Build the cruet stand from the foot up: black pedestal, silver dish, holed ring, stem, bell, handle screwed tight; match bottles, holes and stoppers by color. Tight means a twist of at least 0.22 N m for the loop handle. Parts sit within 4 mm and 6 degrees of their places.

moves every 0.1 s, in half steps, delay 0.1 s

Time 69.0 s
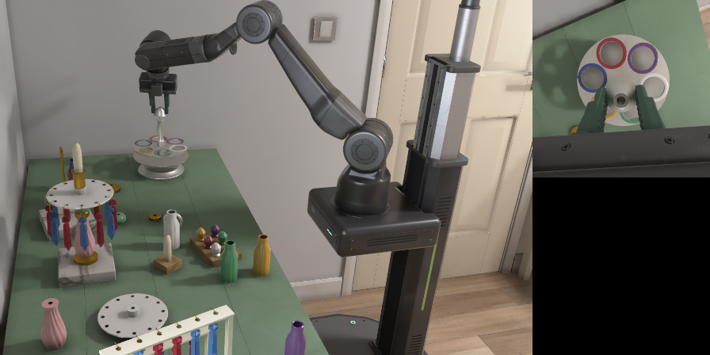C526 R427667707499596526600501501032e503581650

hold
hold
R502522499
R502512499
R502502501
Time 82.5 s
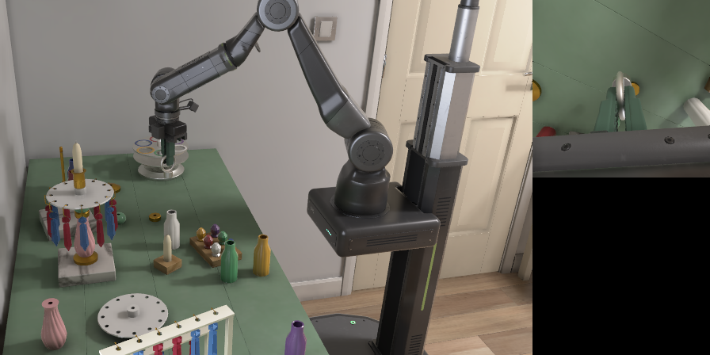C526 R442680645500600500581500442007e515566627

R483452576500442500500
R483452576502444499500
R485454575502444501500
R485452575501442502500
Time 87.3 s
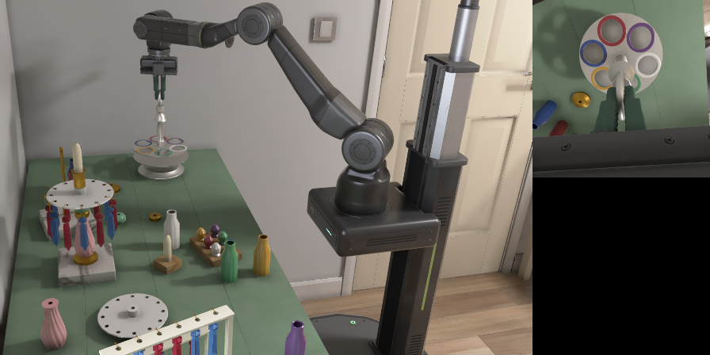C526 R427656706500600500599500487007e504583656

R501502498500610500500
R501502498500610500500
R501502498500610500500
R499502498500610500500
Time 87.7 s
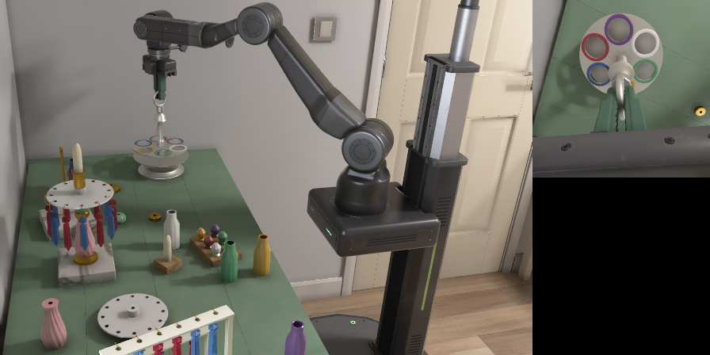C526 R427656706500600500559500419007e504583656

R499502498500610500500
R499502498500610500500
R499502498500610500500
R499502498500610500500
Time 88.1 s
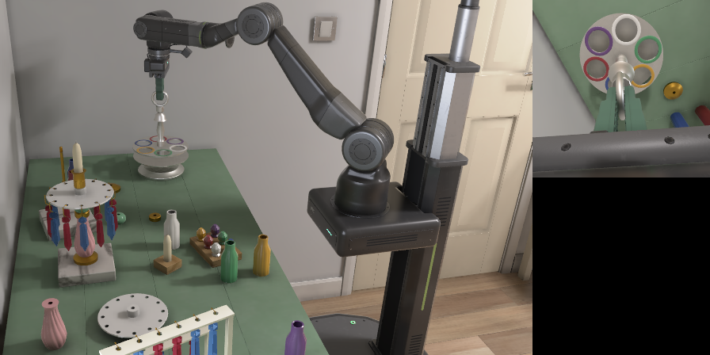C526 R427656706500600500482500402007e504583656

R499502498500610500500
R499502498500610500500
R499502498500610500500
R499502498500608500500
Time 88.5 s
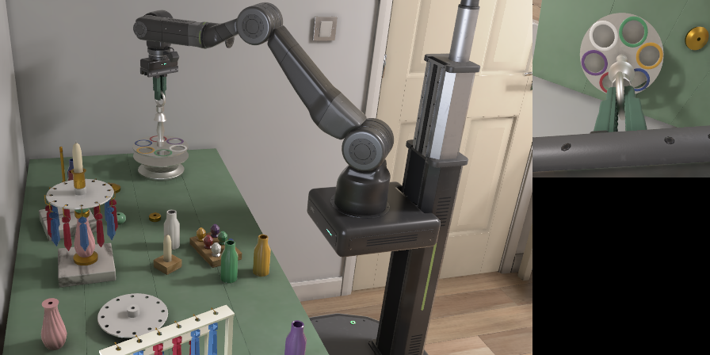C526 R427656706500600500416500445007e504583656

R499502498500608500500
R500502500500610500500
R500502500500610500500
R500502500500610500500
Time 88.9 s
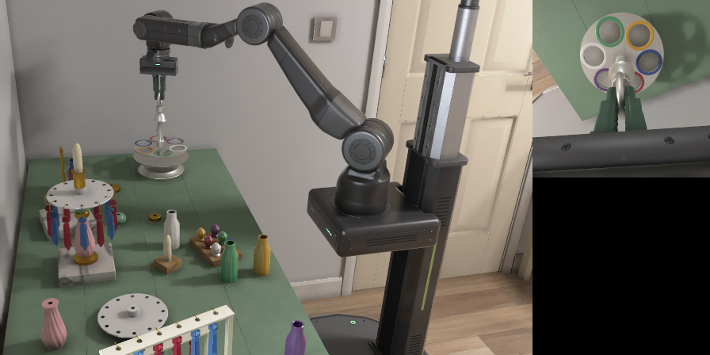C526 R427656706500600500402500522007e503583656

R502502499501610502500
R502502499501610502500
R502502499500610500500
R502502499500610500500
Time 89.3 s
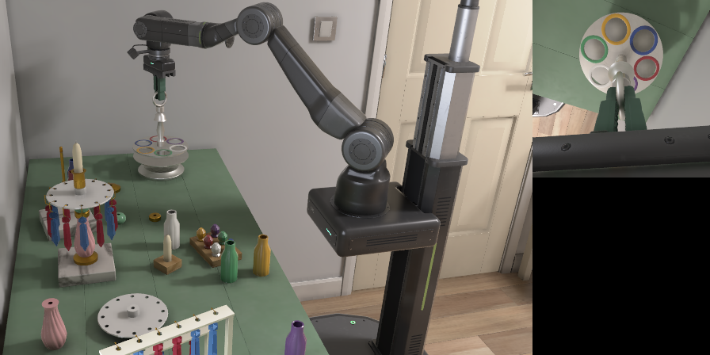C526 R427656706500600500449500586007e504583656

R502502499500610500500
R501502498500602500500
R501502498500564500500
R501502498500524500500
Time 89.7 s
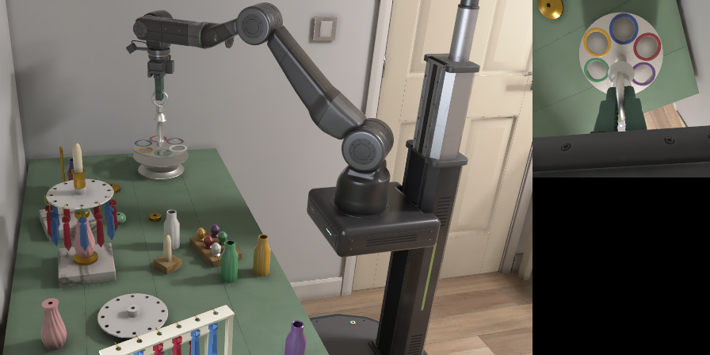C526 R427656706500600500513500599007e504583656

R501502498500506500500
hold
hold
R501502498500500500540
R501502498500500500540
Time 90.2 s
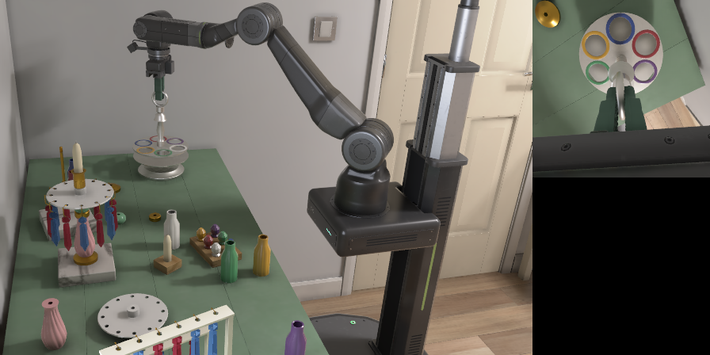C526 R427656706500600500516500599007e504583656

R501502498500500500540
R501502498500500500540
R504498499500500500540
hold
